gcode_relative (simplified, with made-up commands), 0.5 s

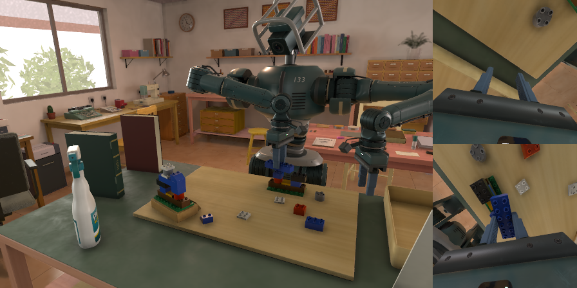R 337 53 121, 0 0 -100, 97 -23 0, 30. L 341 322 86, 0 0 -100, -93 -37 0, 50. Base. Camera 1236 281 474, -85 -44 -29, -46 89 -3

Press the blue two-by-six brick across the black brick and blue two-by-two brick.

T1 G91 G1 X-22.5 Y21.9 Z-9.9 A0.2 B-0.2 C12.4 S0.4
